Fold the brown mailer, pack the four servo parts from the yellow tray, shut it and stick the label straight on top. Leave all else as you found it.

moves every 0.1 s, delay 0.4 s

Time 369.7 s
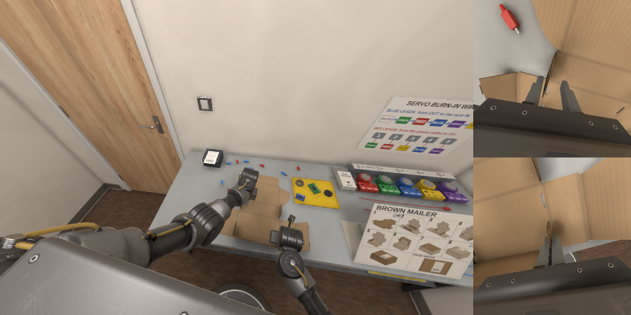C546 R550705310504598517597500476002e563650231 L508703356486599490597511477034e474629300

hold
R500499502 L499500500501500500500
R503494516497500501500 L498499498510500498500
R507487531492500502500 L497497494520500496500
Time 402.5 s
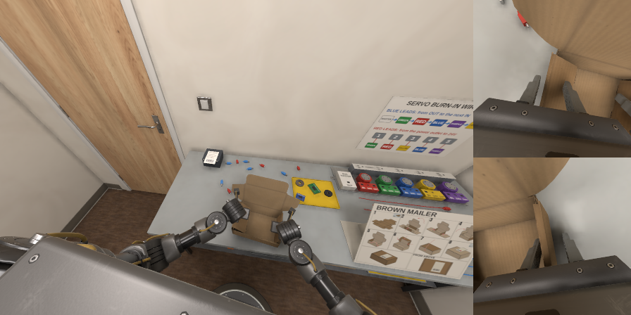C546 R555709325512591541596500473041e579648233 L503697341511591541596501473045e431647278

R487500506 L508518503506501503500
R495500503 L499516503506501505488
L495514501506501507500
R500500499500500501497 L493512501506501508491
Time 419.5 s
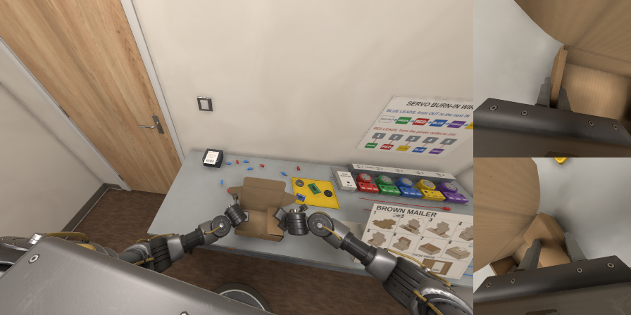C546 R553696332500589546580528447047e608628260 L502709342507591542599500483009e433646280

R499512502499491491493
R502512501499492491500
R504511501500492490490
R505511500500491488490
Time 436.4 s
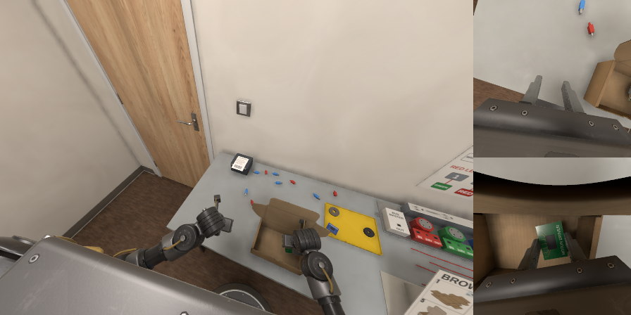C546 R562708305503598520599500484048e568651216 L484680320509593536596501474040e411646267

hold
R500498500
R499487497
R499478495
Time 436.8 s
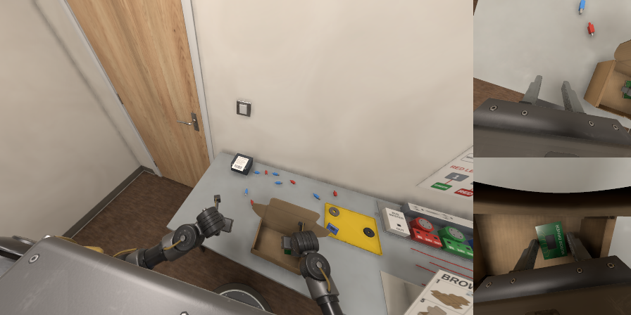C546 R562711304503598520599500484058e568651216 L484680320509593536596501474040e411646267

R500483496
R500493498
R500499500
hold
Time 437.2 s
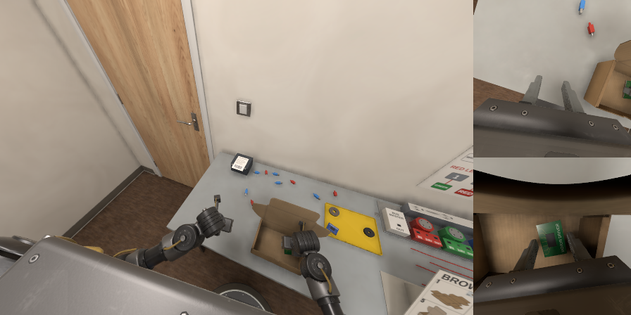C546 R562707303503598521599500484058e568651215 L484680320509593536596501474040e411646267

hold
hold
R498478498502502499500
R498457496504504499500
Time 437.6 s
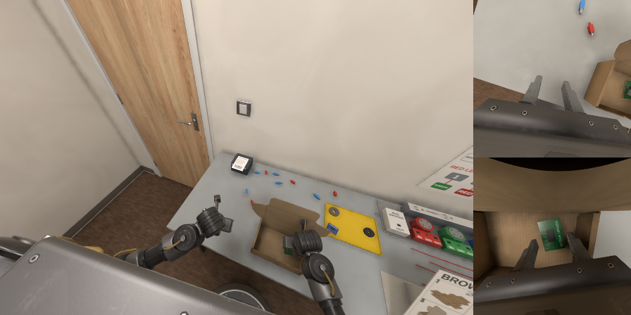C546 R562705303503598521599500484058e568651214 L484680320509593536596501474040e411646267

R511456491504505498500
R528469487504506498500
R543483484503508497500
R552492482503510496500
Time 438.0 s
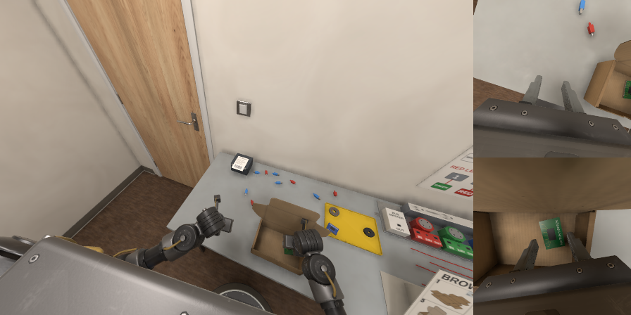C546 R562696302505597523598499481058e572650213 L484680320509593536596501474040e411646267

R557498482502511495500
R560500482501512494518
R561500484501513493500
R562500487501515493500
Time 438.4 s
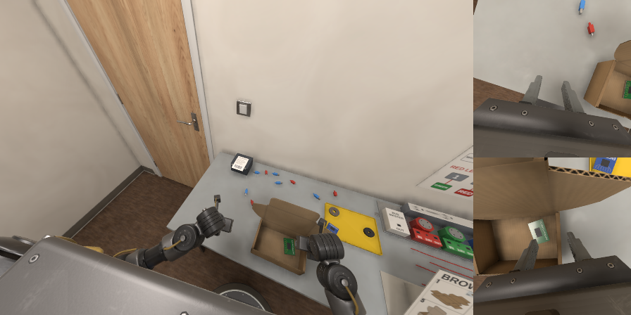C546 R574688297510596526596497473058e576650208 L484680320509593536596501474040e411646267

R564501495501516494500
R562503505500516496500
R559506517500516498500
R556508527500516499500
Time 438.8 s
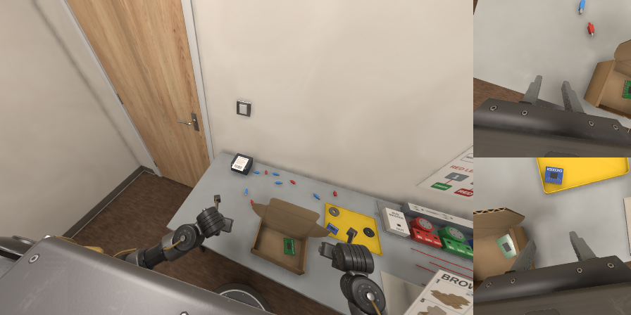C546 R602687289525594525588489453076e584647199 L484680320509593536596500474040e411646267

R555508533501515501500
R556506536501515504500
R554507537501514507500
R552506538500513509500
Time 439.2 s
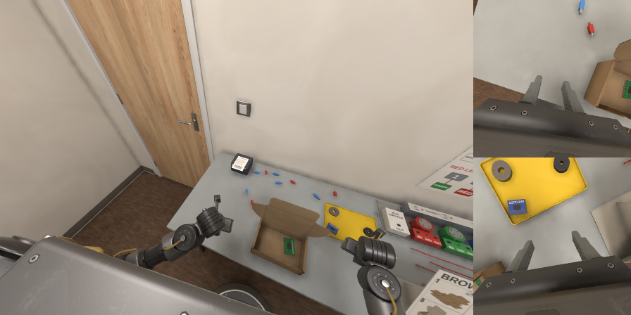C546 R627690295533593519575487435076e587648210 L484680320509593536596501474040e411646267

R551506538500513511500
R548504536501512512500
R529502523501507508500
R511499510
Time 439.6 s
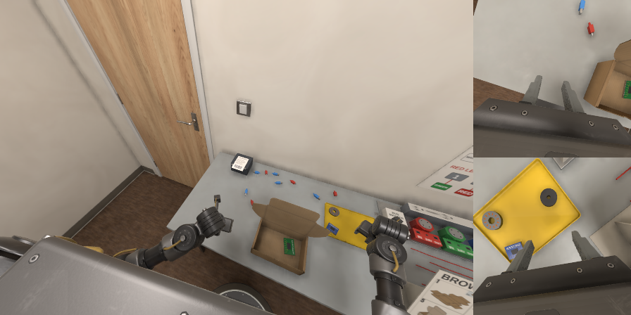C546 R650693309527595513561493421076e591644237 L484680320509593536596501474040e411646267

hold
hold
hold
hold
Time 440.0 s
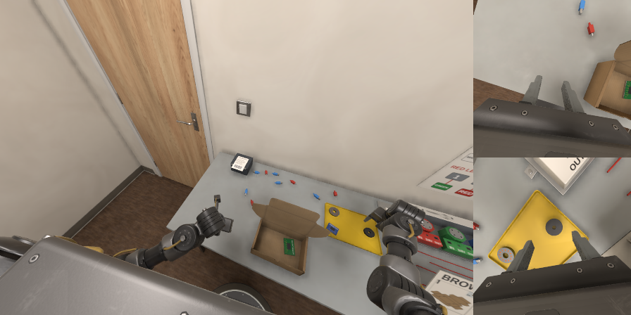C546 R662695318517598511552501414076e600634254 L484680320509593536596501474040e410646267

R500502502
hold
R499500501
hold
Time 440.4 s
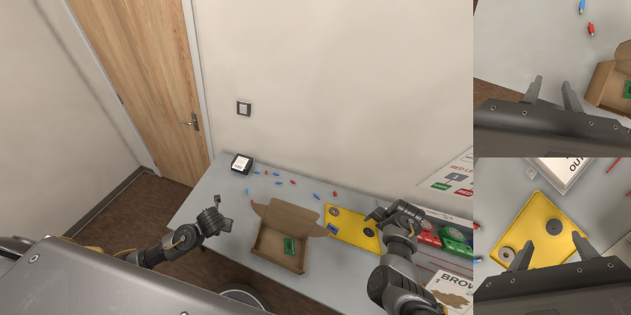C546 R663694318518598511552501415076e600634255 L484680320509593536596501474040e411646267

hold
hold
R507519501499509500486
R514538503499517500500
